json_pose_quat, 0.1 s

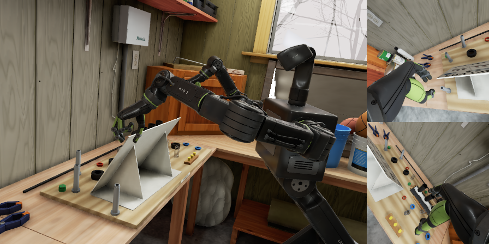R 385 -428 346, 0 0 -100, 100 0 0, 96, tips 15 -12 123, 21 106 124, 4 106 125, -13 107 122, -28 104 102. L 609 133 286, -1 0 -100, -100 0 1, 26, tips 15 -27 124, 23 -68 125, 6 -68 125, -10 -40 66, -21 -39 59. Base. Camera 496 1045 584, -6 -97 -24, -99 3 12
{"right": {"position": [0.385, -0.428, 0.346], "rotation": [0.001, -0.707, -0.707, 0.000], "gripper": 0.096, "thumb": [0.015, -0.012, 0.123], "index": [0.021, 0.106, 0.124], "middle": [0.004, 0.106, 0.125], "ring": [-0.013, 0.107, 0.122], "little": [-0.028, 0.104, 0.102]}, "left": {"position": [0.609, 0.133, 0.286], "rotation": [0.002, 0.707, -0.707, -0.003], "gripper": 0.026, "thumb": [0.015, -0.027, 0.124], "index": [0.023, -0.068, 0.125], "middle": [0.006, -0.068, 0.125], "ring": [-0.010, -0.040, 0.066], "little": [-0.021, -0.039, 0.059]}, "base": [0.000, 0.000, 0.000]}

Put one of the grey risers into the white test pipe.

{"left": {"position": [0.621, 0.142, 0.236], "rotation": [0.000, 0.708, -0.707, -0.001], "gripper": 0.032, "thumb": [0.015, -0.023, 0.125], "index": [0.023, -0.071, 0.125], "middle": [0.007, -0.070, 0.125], "little": [-0.021, -0.039, 0.060]}}
